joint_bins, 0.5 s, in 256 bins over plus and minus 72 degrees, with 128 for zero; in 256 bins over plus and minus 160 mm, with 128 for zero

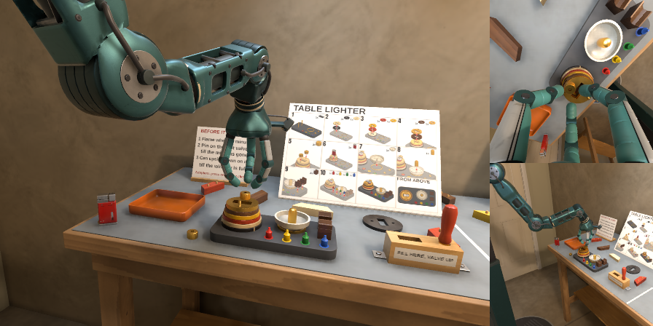R joints 36 24 83 14 -73 156, 480 -264 114, -6 1 -100, -98 21 6, 28, tips 0 -23 152, 20 11 153, -19 11 153. Torso joints 832. Base. Camera -139 -226 300, 97 -5 -24, -4 -100 4

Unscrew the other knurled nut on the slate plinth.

128 126 122 129 136 125 49 128 128 128 128 128 128 128 128 128 128 128 128 128
